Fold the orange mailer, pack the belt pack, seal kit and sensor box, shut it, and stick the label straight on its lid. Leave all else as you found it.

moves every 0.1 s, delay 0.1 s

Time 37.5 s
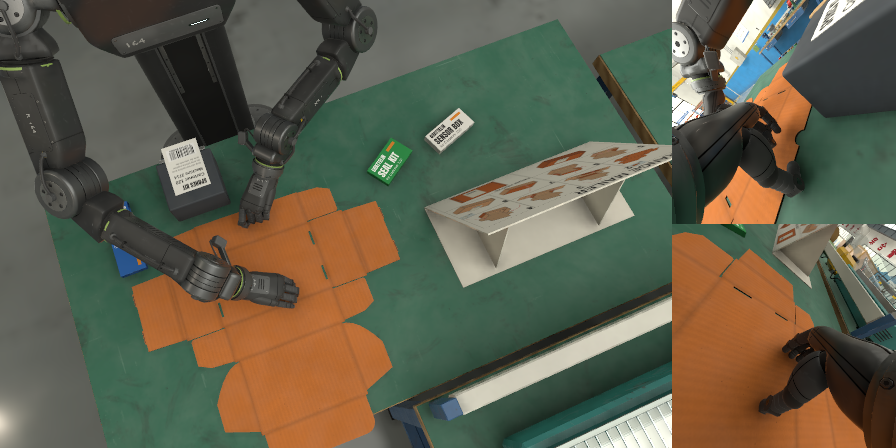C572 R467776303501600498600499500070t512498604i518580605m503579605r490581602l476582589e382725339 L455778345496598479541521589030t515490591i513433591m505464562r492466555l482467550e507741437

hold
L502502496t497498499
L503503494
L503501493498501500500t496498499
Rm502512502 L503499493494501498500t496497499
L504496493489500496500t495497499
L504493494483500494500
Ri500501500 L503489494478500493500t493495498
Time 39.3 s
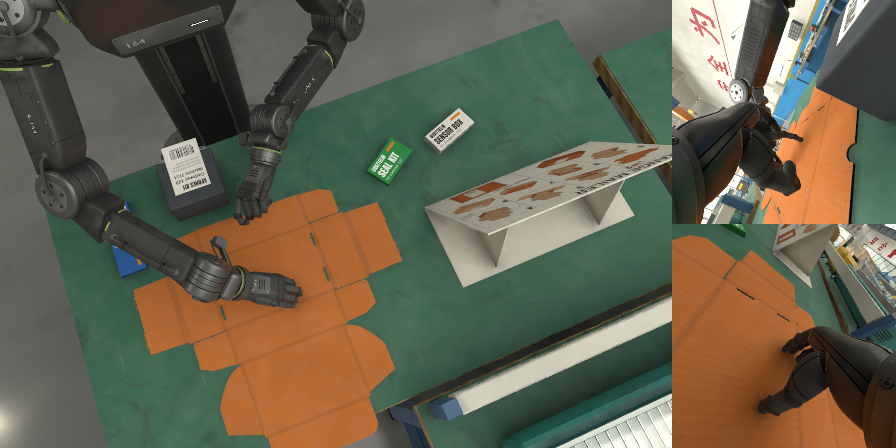C572 R467776303501600498600499501075t513497604i518581605m504589605r490581602l476582589e382725339 L458763337511578439547550572028t512488590i513433591m505464562r492466555l482467550e501744446

Rm502489503 L519493477506494506500t501501500i500499500
Rt502503501m502488503 L525498478506491508500t501503502i499497502
Rm502487503 L529500479507489509500i500499500
Rt502504501m501485502 L531501481506487509500t500504503i500497503
Ri499501500m501484502 L532501482506486508500t500502501i500499501
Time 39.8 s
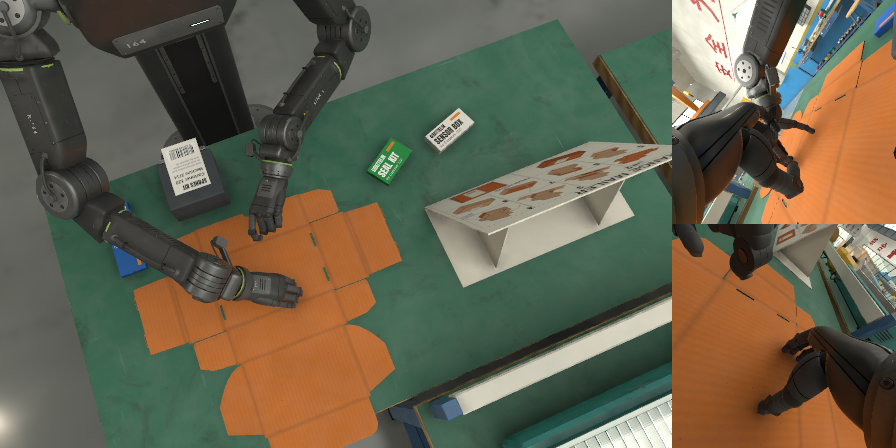C572 R468776303501600499600499501075t513496604i518580605m504588605r490581602l476582589e382725339 L466761329509583446536548580033t513492592i513430592m505464562r492466555l482467550e504743438

Rt502505501m501483502 L532502483505486508500t500503503i500496504
Rm502482502 L531503483505486508500i500499502
Rt502506501m502480502 L530506483506487507500t500502503i500497504
Ri500502500 L527509481506488507500t500502502
Rt502507501m502478501 L522514482506491505500
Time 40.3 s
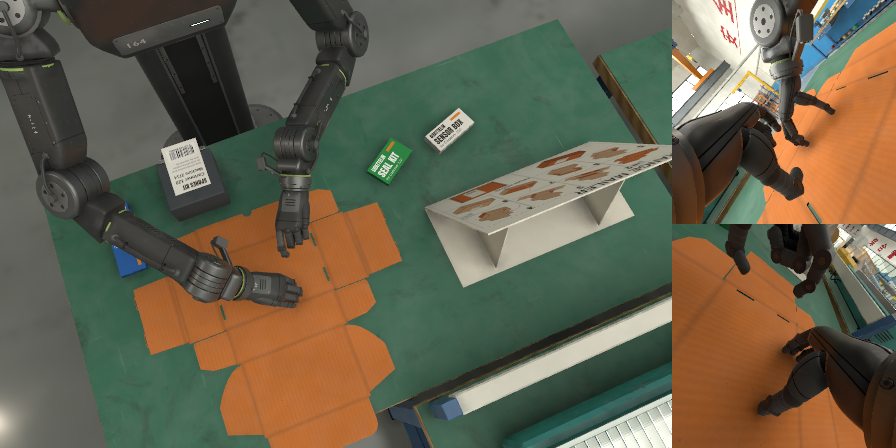C572 R468776303501600499600499501075t513496604i517579605m503587605r490581602l476582589e382725339 L478762323509588454516545588039t513496596i512425597m505464562r492466555l482467550e503744434

Ri500503500m502477501 L516517483505494504500
Rt502508501m502476501 L509516488
Rm502476500 L505511492502499501500
Rm501477500
Rt502508501i500504499m501478500
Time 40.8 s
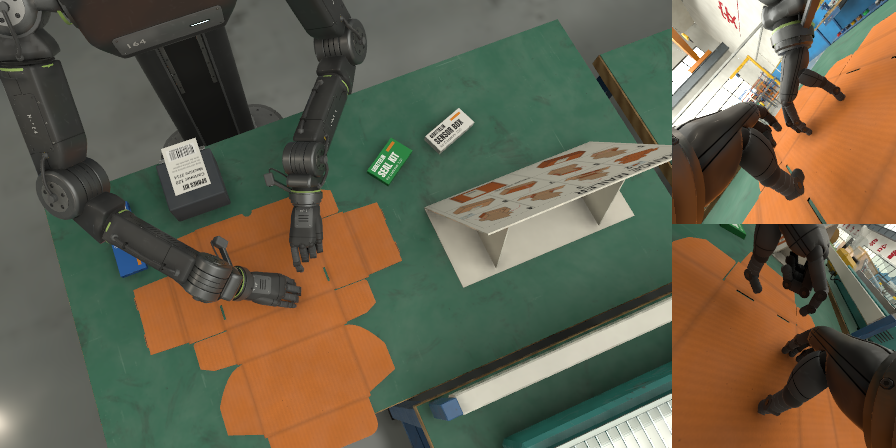C572 R468776303501600499600499501071t513497604i517579606m504582605r490581602l476582589e382725339 L483767319508591459508541591040t513497597i513424598m505464562r492466555l482467550e502744429

Ri500505499
hold
Rm500483501
R496511501t501508501i501506499m500484501 L498495500501501500500
R496499501 L495486503502502500500t499499499i500501499e510495497
R498493494501503505500i501500500m500485502 L486482510505506501500t499497500i500502500e515492497
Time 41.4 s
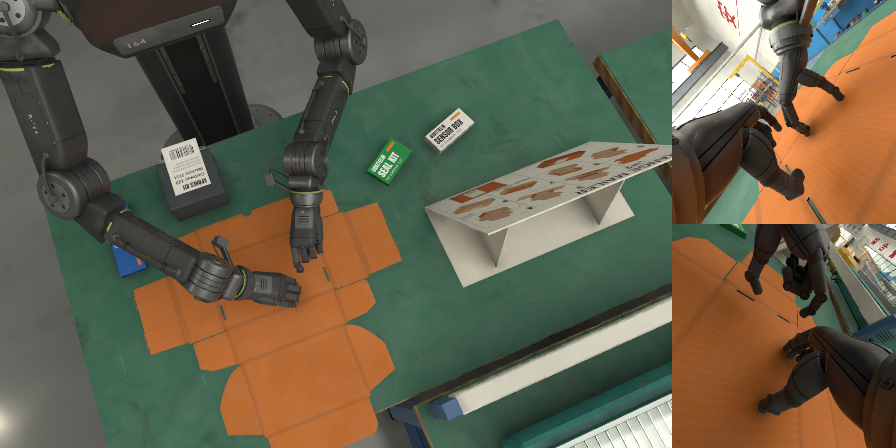C572 R468776303501600499600499501070t513498604i517583605m504577604r490581602l476582589e382725339 L483767319508591459508540591040t513497597i513424598m505464562r492466555l482467550e502744429

R501492485501508504500t500503501i500497501m500487502 L474485519508511501500t500490500i501509500m500500498r500500499l500500499
R507492475501513502500t499496500m499494501 L463490529512515502500t500496495i500504494m500499500r500500501l501500500
R513494468500517500500t499494499m499508500 L455495536514519502500t500497500i500504499m500500499r500499500
R516496464499519498500t499495499i500499500m499513499 L452498541515520502500t501493499i501507499m500500498r500500498l500500498
R517499463499519498500m500514499 L450502544515521502500t500501497i500501497m500500501r499500500l499500500
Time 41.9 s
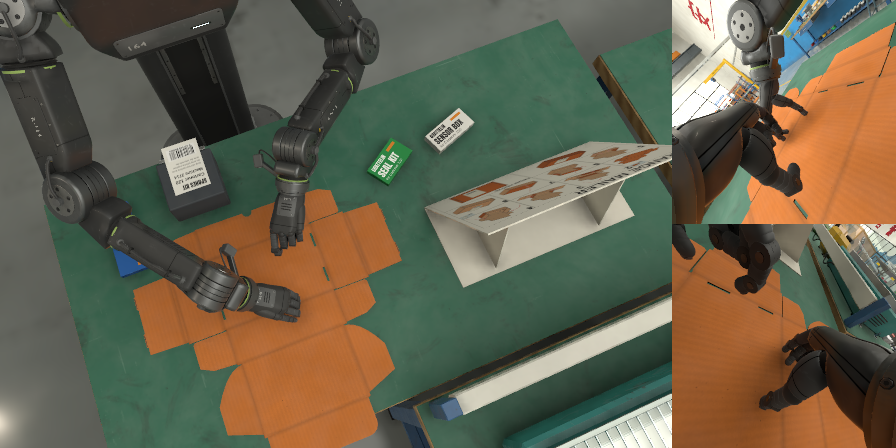C572 R470774296497600501599503488063t513500605i518581606m503569607r490581602l476582589e386723337 L471762327500595470523529593031t513490595i513431596m505463561r492466555l483467550e508741429

R514503469499516498500m500509499 L454512546512518501500t500501495r500500501l500500501
R509510479499511499500 L462525546505513500500
R504516489499506499500 L474533539501507499500t500500498i500499499
R501519495 L484536526498504499500
R499519498 L492529514
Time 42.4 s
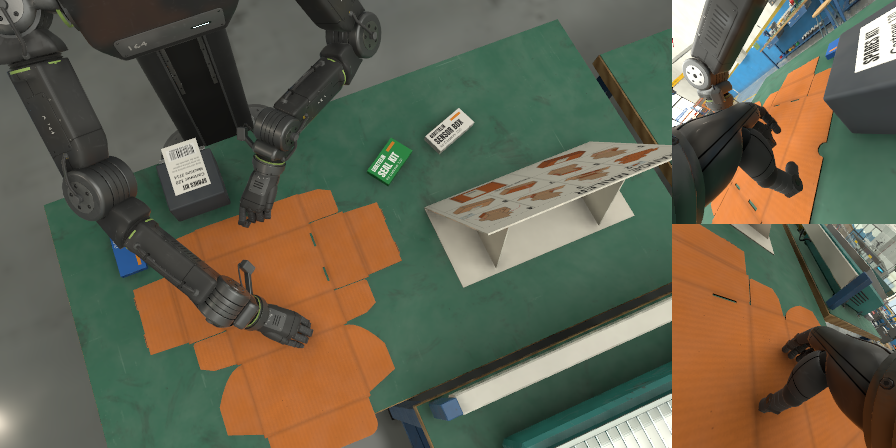C572 R475776286500600500596500471069t513499605i518581605m504578604r490581602l476582589e397718337 L456769344496598480540520590029t513489591i513432592m505463563r492466556l482467550e509741434

R498518499m499504501
Rm498505501
Rm498507501
hold
Rm498507501
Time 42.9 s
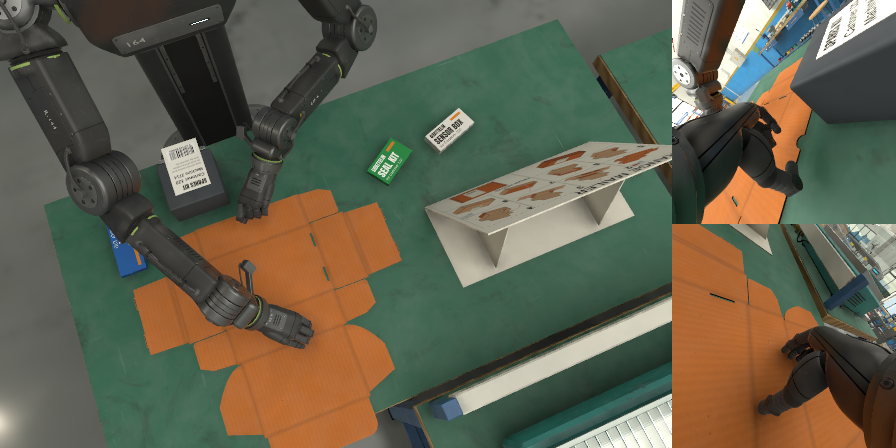C572 R476776286501600499596499471070t513496604i518579606m504578604r490581602l476582589e399717338 L455775346496598479541521589029t513489590i513432592m505463563r492466556l482467550e507741438

Ri499502499m498508501
Rt500503501m498508502
Rm498508502 L501501497
R496518500i499502500m498509502 L502501495
Rt500504500i500500501m498510502
Rt500505500m498511502
Rm498512502
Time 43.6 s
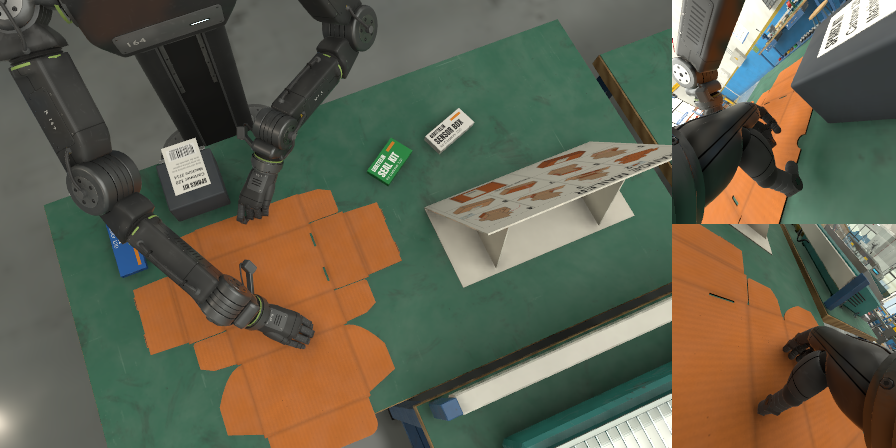C572 R476776286501600499596499471072t513496604i517582605m503578604r490581602l476582589e399717338 L455775346496598479541521589029t513489590i513432592m505463563r492466556l482467550e507741438

hold
Rt500506501i500499500m498513502
Ri500498500
Rt499506501i500499500m498513502 L501503497
Rm498514502 L501511497
Rt499506501m498514501 L501517495
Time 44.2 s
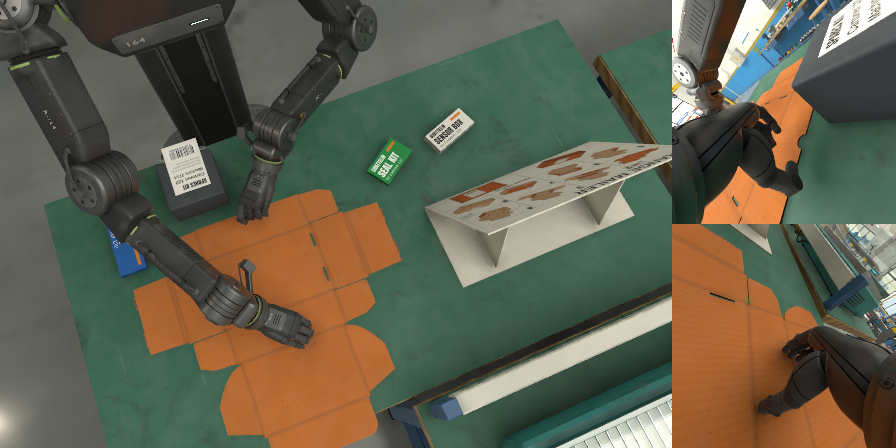C572 R476776286501600499596498471070t513497604i517580606m504579605r490581602l476582589e399717338 L455775346496598479541521589029t513489590i513432592m505463563r492466556l482467550e507741437

Rt499506501 L503516491
Rt499506501m497515501 L504510488
L504505489
hold
Rt499506502
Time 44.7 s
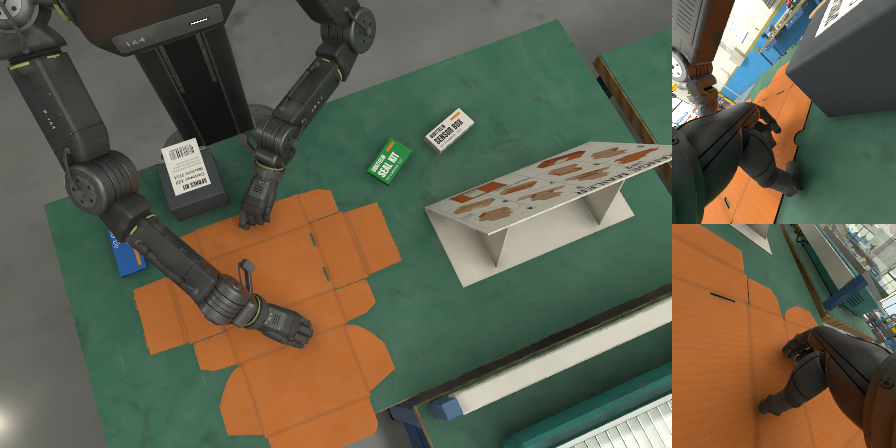C572 R475776286501600499596498471070t513498604i517580606m503579605r490581602l476582589e399717338 L456779344496598479541521589029t514490591i513432592m505463563r492466556l482467550e506742436

Rt500506501m498515500
Lt498499500
Rm498516500
L502502495
L502501495498500499500t497498500
Rm498516500 L502498494496500498500
L502495495493500497500
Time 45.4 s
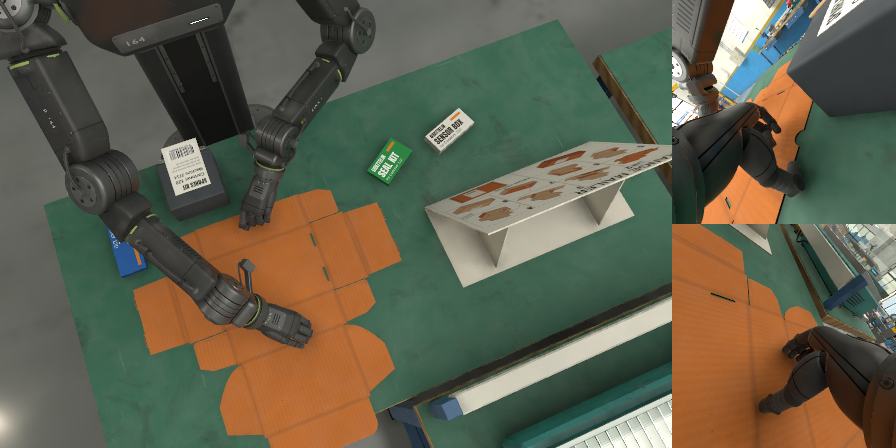C572 R475776286501600499596498471070t513498605i517580606m503579605r490581602l476582589e399717338 L456778344497598479541521589030t515490591i513432592m505463563r492466556l482467550e506742436

Rm497517499 L503491495490500497500t496497499
L503485495489500496500t495496498
Rm498514499 L503479495488500496500
L503472493489500496500t494496498
Rm500507500 L503466491490500496500t493496498
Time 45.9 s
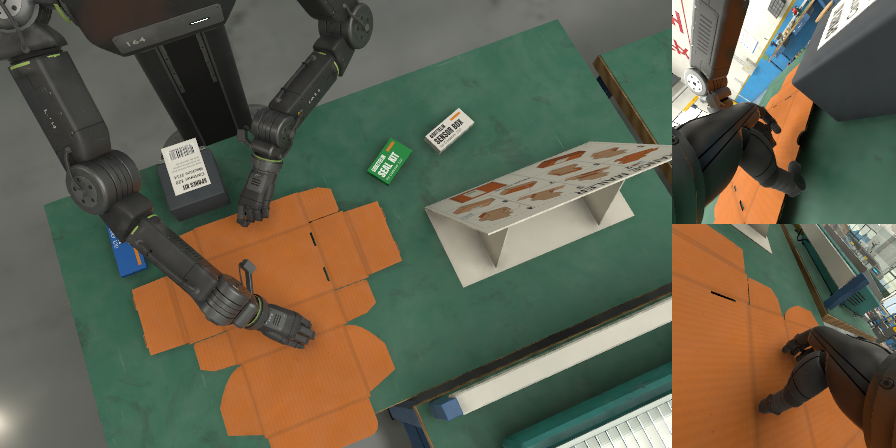C572 R476776286500600499596499471076t512498604i517581605m502591605r490581602l476582589e399717338 L456773343501594466542530586030t516490591i513432592m505463563r492466556l482467550e505742440

Rm501497501 L505460488491500496500t493495498
Ri501500500m502489501 L506456484492500497500t493495498
Rm502486501 L508455480494501498500t493495498
Rm501485501 L509455476495501498500t493496498
Rm501485501 L510457473
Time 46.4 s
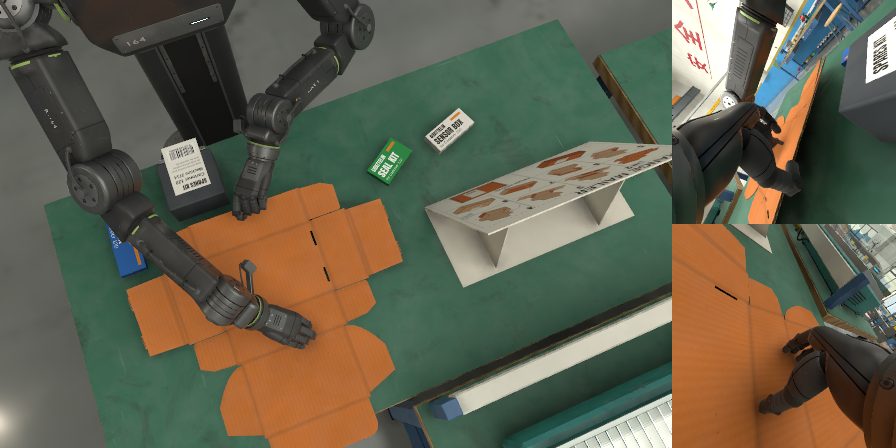C572 R476776286500600499596500471075t512498604i517581605m503590604r490581602l476582589e400717338 L457757340505590457543537582028t514488590i513432592m505463563r492466556l482467550e506742438

Rm501486500 L510460472
Rt501507501m501486500 L510466471t494498499
Rm501487500 L510472473t495499499
Ri502500500m500491501 L508483479
Rt502507501 Lt498501500
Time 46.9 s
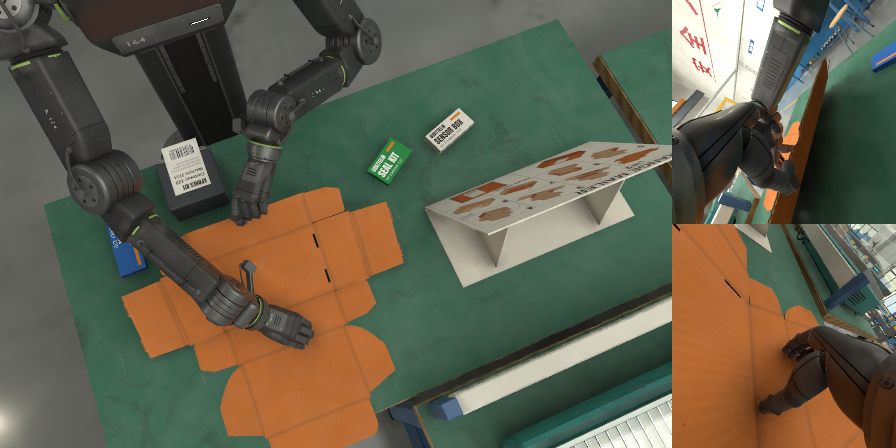C572 R476776285500600499596500470069t512498604i517581605m504577604r490581602l476582589e400717338 L460741332506589455544538581026t510486589i513432592m505463563r492466556l482467550e509740426

Rm500495501
Rm499496502 Lt499502500
Rm499497502 Lt499502500
Lt499502500
Rm499498502 Lt499502500
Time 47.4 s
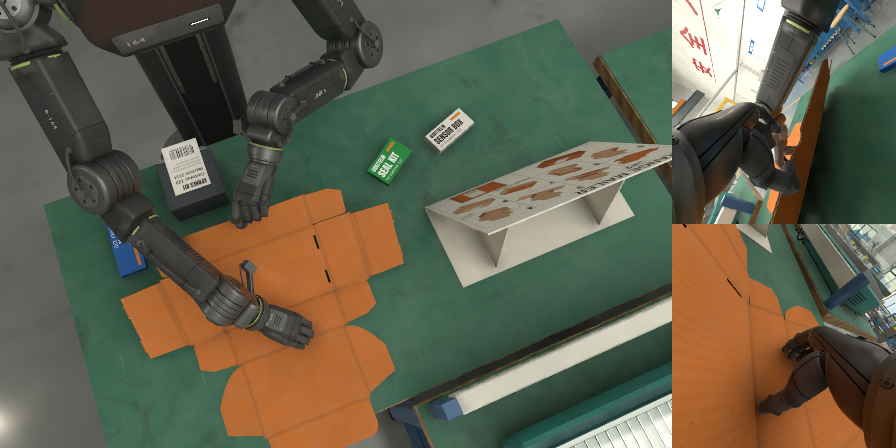C572 R476776285500600499596500471069t512497604i518581605m504577604r490581602l476582589e400717338 L461740331506589455544538581028t511488590i513432592m505463563r492466556l482467550e510739423

Rm499499502
Rm499500503 L502506497t499501500
Rm499501503 L500514503
Ri500499501 L497524510
Rt503508501m499502503 L494535517
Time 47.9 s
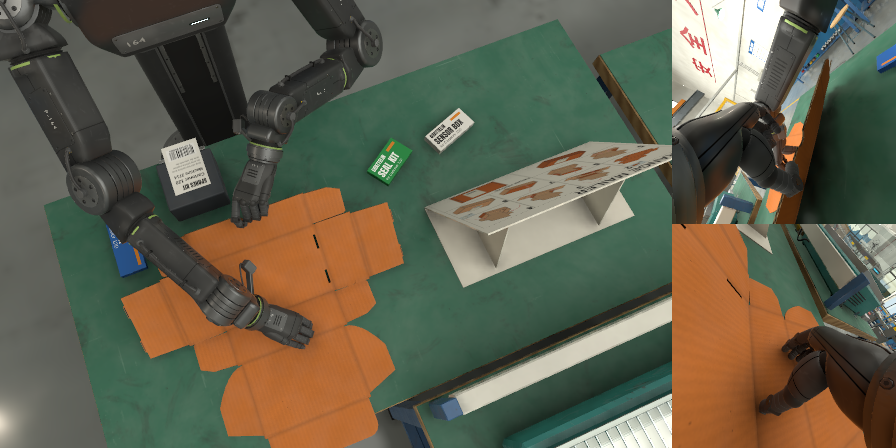C572 R476776285500600499596499471069t512498604i519581605m504577604r490581602l476582589e400717338 L460741332506589455544538581029t513489591i513432592m505463563r492466556l482467550e510739424

Ri499500500m499503503 L493544520
Rm499504503 L493548519t497500500
L495549517
Rm499505503 L496544513
L497538511t496498500
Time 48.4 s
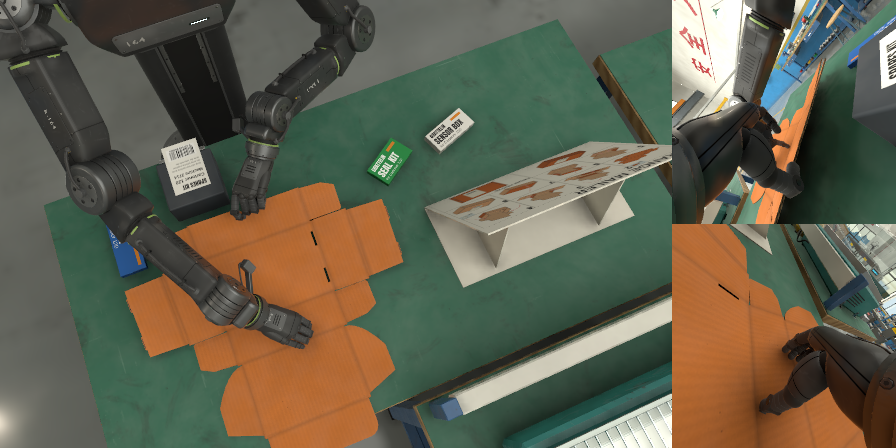C572 R476776286501600499596499471069t512498604i518581605m503578605r490581602l476582589e399717338 L457755339506589455544539581030t514490591i513432592m505463563r492466556l482467550e506742437

Rm499506502 L496528512
Rm499507502 L496519513
Rt503508501m499508502 Lt499499500
Rm498509502 Lt502500500
L500503500
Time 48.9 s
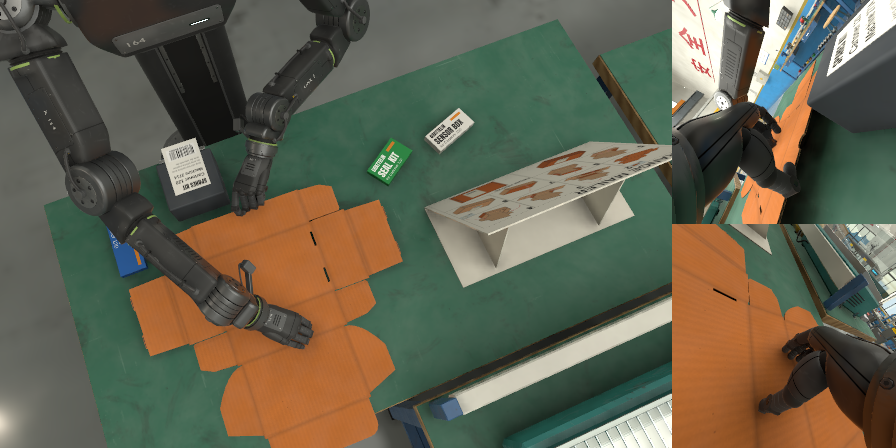C572 R476776285501600499596498471069t513498604i518581605m504577605r490581602l476582589e399717338 L455765345506589455544539581028t510489591i513432592m505463563r492466556l482467550e504743445

Rm498510502 Lt502500500
hold
Rm498511502
Rm498512502 L503502498500498501500
L508505499499493502500
Rm497513501 L514507500497488504500
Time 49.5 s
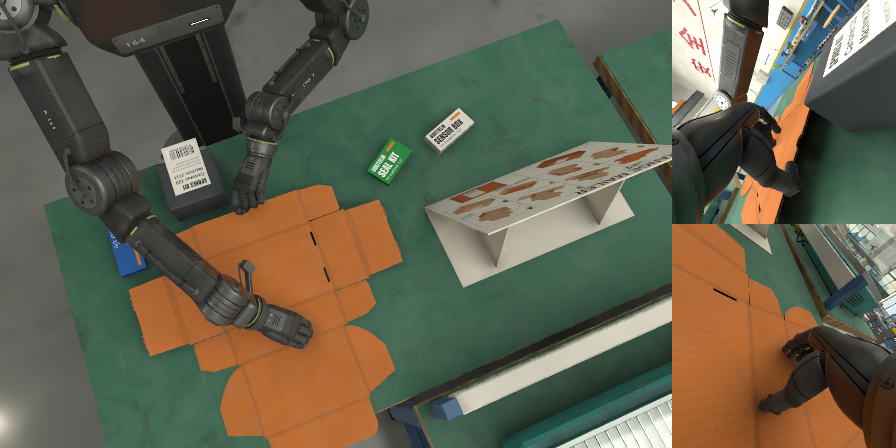C572 R476776285501600499596499471069t513498604i518581605m504578605r490581602l476582589e399717338 L455765346506589454543539581028t513489591i513432592m505463563r492466556l482467550e503743446

Rm497514501 L519510501496483506500
Rt503507502 L522512500495481506500e469506529
Rm497515501 L520514495494484504500
R498515500t503506501 L517514489493489501500
R498502500m497516500 L513510482493494499500
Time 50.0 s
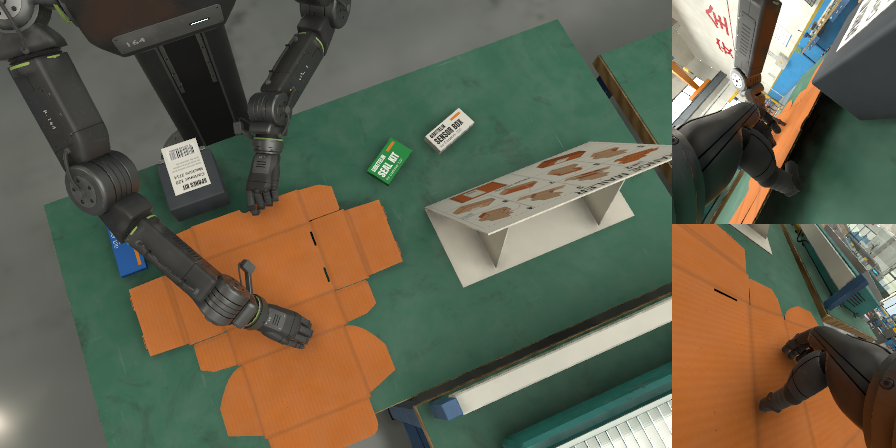C572 R475776286501600499596499471068t512499605i518581605m503578605r490581602l476582589e399717338 L462768346510586450523547585028t513489591i513432592m505463563r492466556l482467550e494745455

R497489501 L511506480
R494479505501498501500t503503500 L507503484497499499500
R489473514501493501500t500498500m499505499 L504500492498500499500
R478476527500487501500t498495499m502491500
R470484538500482500500t498495499m502488500e454511499
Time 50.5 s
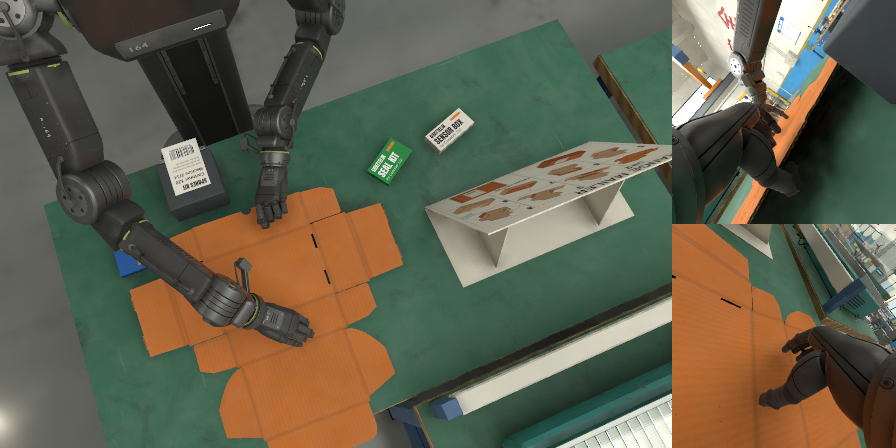C572 R475772286500600500596500473071t515503605i518581605m501593605r490581602l476582589e393719336 L466771340512584446521551584028t513489591i513432592m505463563r492466556l482467550e490746454

R465492543501479500500m502490500
R467499541501480500500
R474510533501484500500t499499500
R483520523501489500500 L500501500
R490526514 L500500499
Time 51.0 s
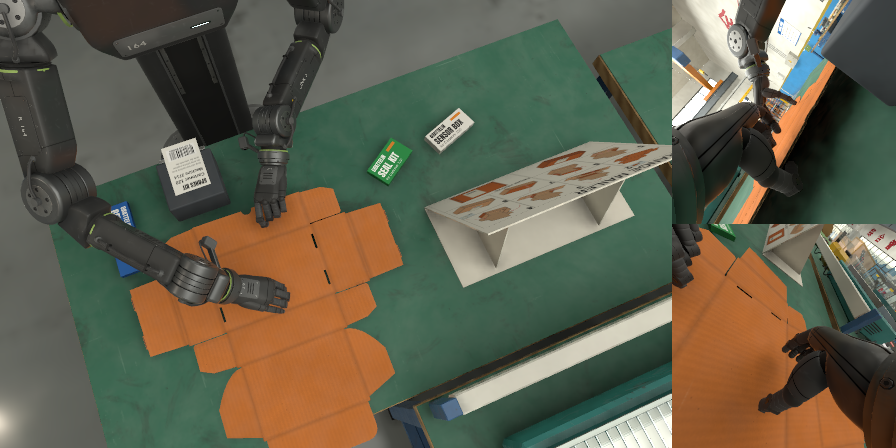C572 R462769301500600499600500498070t513498605i518581605m503581605r490581602l476582589e376723337 L465770340513583446521551583028t513489591i513432592m505463563r492466556l482467550e490746454

R495527507 L501500498
R498527503 L501500497
R498525502
R497522501 Lt498499499
L500499498
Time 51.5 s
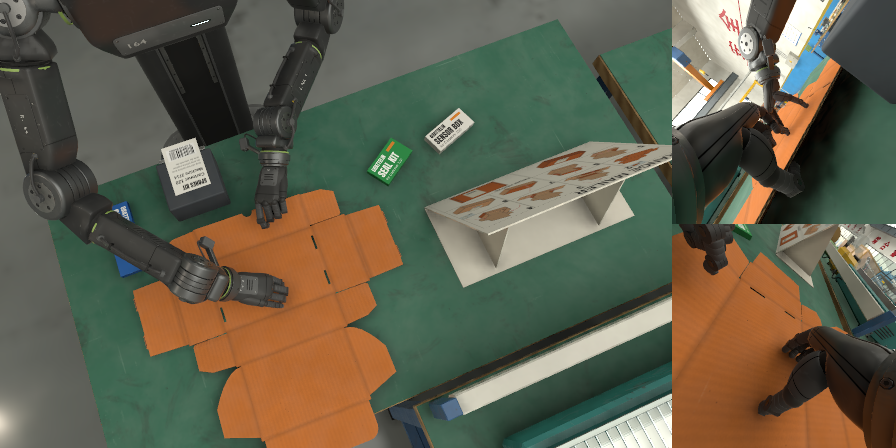C572 R461776303501600500600499501072t512496604i518581605m503581604r490581602l476582589e376726339 L466771340513583445521552583030t514490592i513432592m505463563r492466556l482467550e490746453

Rt501503500 Lt498498498
hold
Rt501504501 Lt498497498
Rm500500502 Lt497497498
Rt501505501 L502497496
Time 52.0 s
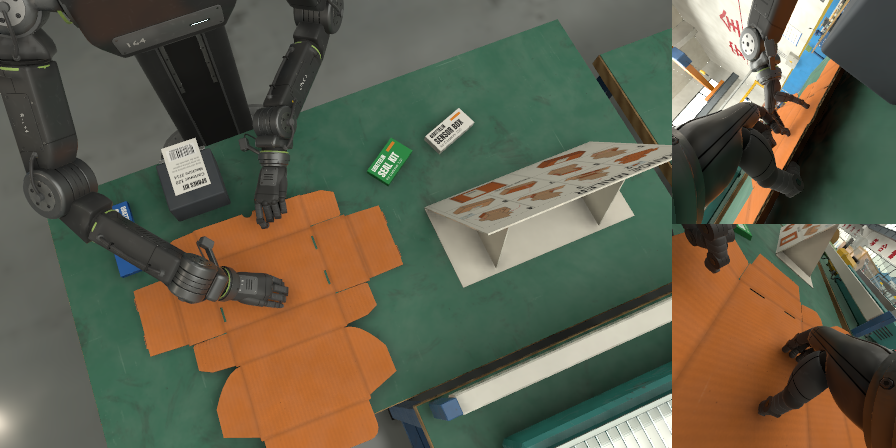C572 R461776303501600499600499501073t512496604i518581605m503581604r490581602l476582589e376726339 L466770340513583445521552583030t514490591i513432592m505463563r492466556l482467550e490746453

L505490489502500501500t498497498
Rt501506501m500501503 L509482480503500501500t498499498i500499500
L513478472503500502500
Ri500499500 L517477467503499502500t497502500i499496502
Rt502506501 L520481464503497503500t497503501
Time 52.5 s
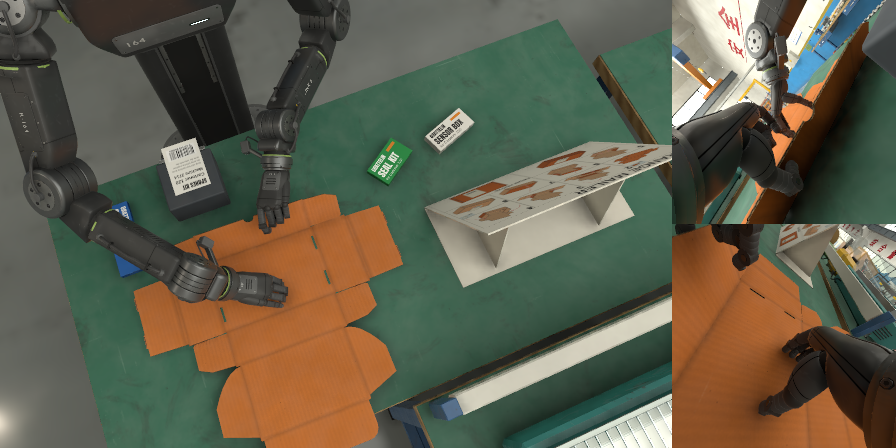C572 R461776303501600499600499501072t512496604i518581605m503581604r490581602l476582589e376726339 L468765335512584447520551584029t514489590i513432592m505463563r492466556l482467550e494746448

R498518500t502507501m501500503 L522487462504496503500t497503501
L524494461506495504500t498504503i500497503
L524501462507495504500t497503504i500497504
Ri500501500 L522508465508495505500t496503505i501497504
Rt502508502 L519514470508496504500t494502504
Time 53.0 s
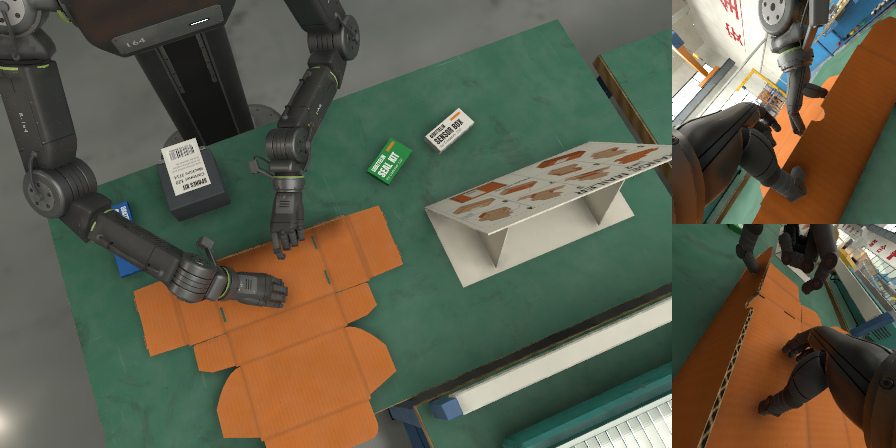C572 R461776303502600499600498501072t512496604i518580605m504581605r490581602l476582589e376726339 L476761322511587452513546588040t515497595i512426597m505463563r492466556l482467550e499745433

L514518476507497503500t494501504i500499501
L510519483505499502500
Rt502509501 L506515489t495498502
Lt495496501
L505513493t495495501
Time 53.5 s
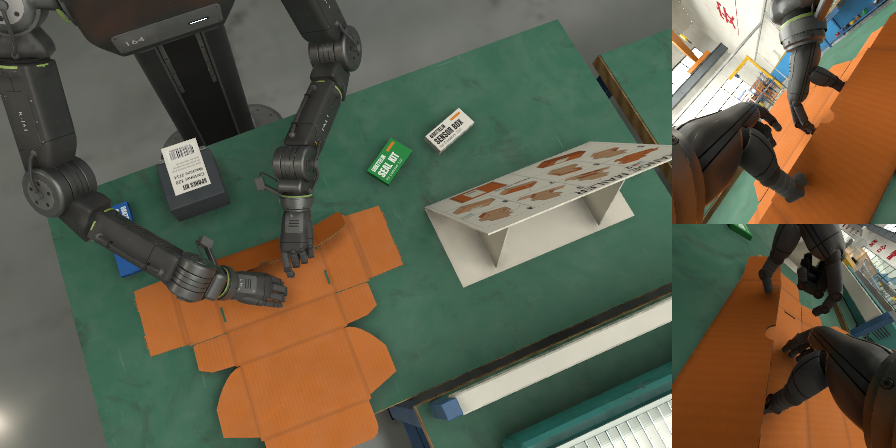C572 R461776303502600499600499501071t512498605i518581605m503582605r490581602l476582589e376726339 L479764316509591459509540591045t513501599i512424598m505463563r492466556l482467550e500744425

Lt495495500
Lt495495500
Rt503508501m501498502 Lt496495499
hold
Lt497495499
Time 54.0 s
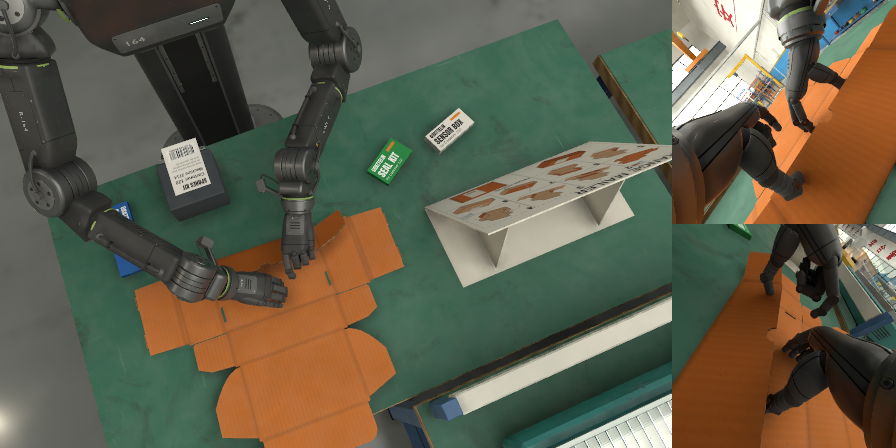C572 R461776303502600499600498501071t512498605i518581605m502582605r490581602l476582589e376726339 L479765315509591460509539592042t511498598i512424598m505463563r492466556l482467550e500744424

Rm502497502
Rm503497502 Lt498496500
Rt504507501
Rm503496502
Lt499496500
Rm503496502
Rm504495502
Lt500495499
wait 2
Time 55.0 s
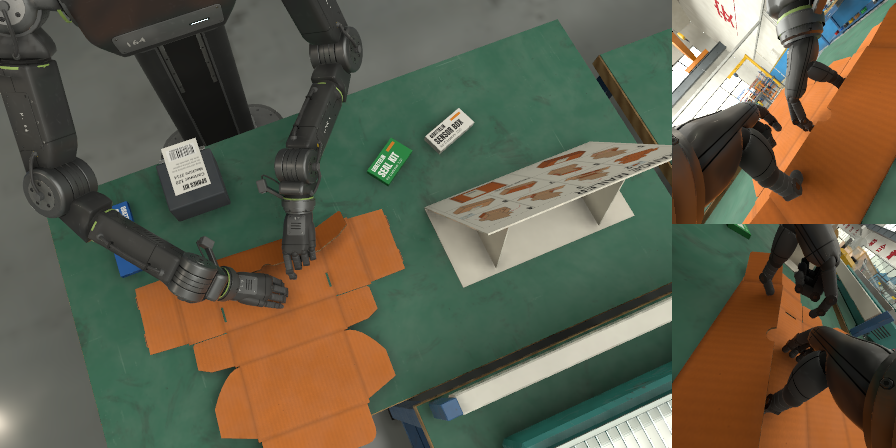C572 R461776303501600498600499501071t513498605i518581605m503582605r490581602l476582589e376726339 L480766315509591460509539592041t511497597i512424598m505463563r492466556l482467550e500744424

Rm504494502 Lt501496500
Rm504494501
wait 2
Rm504493502 Lt501497501
Lt502497501
hold
Rm503493502 Lt502497501
hold
Rm503492502
Lt503497501
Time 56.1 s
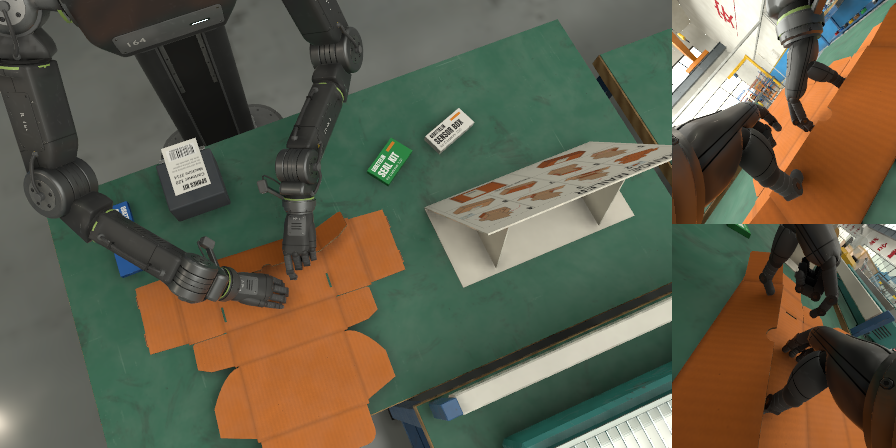C572 R461776303501600499600499501071t513498604i518581605m504582605r490581602l476582589e376726339 L480766315509591460509539592041t512497597i512424598m505463563r492466556l482467550e500744424

hold
hold
Rm503492503
Rm503491503 Lt503497501
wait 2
Lt504497501
Rt502508501
Rm502491502
hold
Lt504497501
hold
Rm503490502
hold
Lt505497501
Rm503490501
hold
Rt503509501
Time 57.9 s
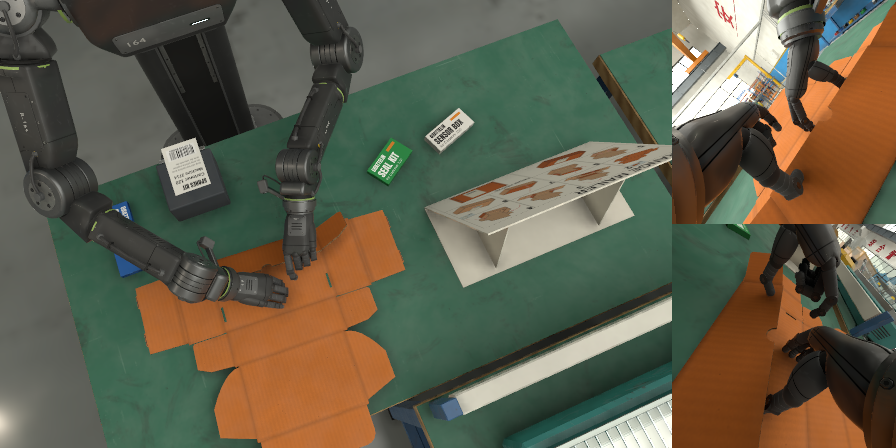C572 R461776303502600499600498501071t513497604i518581605m503581605r490581602l476582589e376726339 L480766315509591460509539591041t512497598i512424598m505463563r492466556l482467550e500744424

hold
Lt505498501
hold
Rm502491502
Rt503510501
hold
hold
Rt503511501
hold
hold
Rm502491503 Lt504498500
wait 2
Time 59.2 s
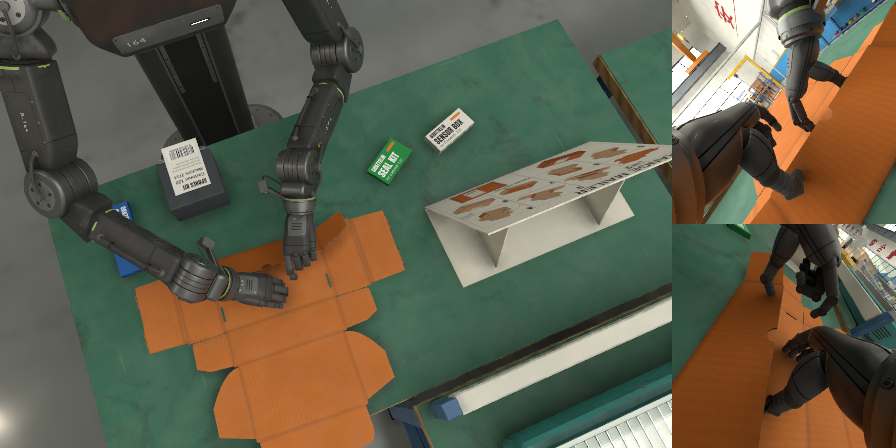C572 R461776303501600499600499501071t513497604i518581605m504581605r490581602l476582589e376726339 L480766315509591460510539591041t513497598i512424598m505463563r492466556l482467550e500744424

Rt503512502
hold
Rm502492502
hold
hold
Lt504499501
hold
Rm501492502
Rt502511501
Lt505499501
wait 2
Rm502493502 L497496505501500501500
L494485514502500502500t502499500i500501500
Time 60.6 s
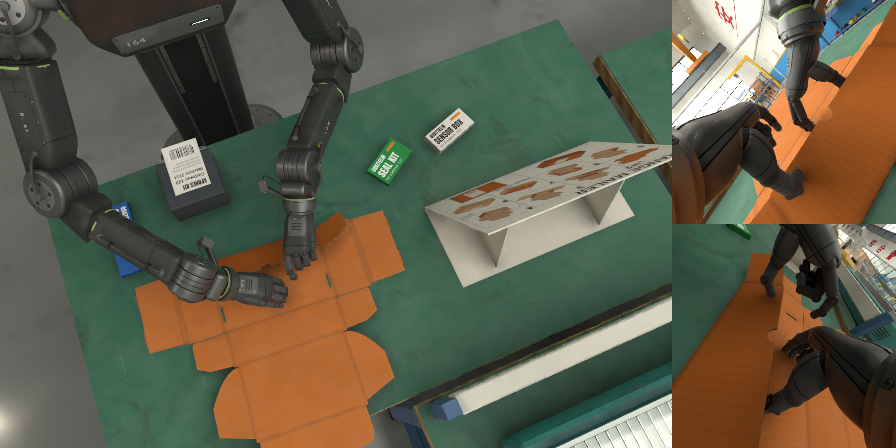C572 R461776303502600499600498501071t512497605i518581605m503580605r490581602l476582589e376726339 L480766315509591460510539591041t513497598i512424598m505463563r492466556l482467550e500744424

L491475523506500503500t501499499i500501499
Rt502512501 L490470528509500504500
L492477522t498499498
L495487513506500502500
hold
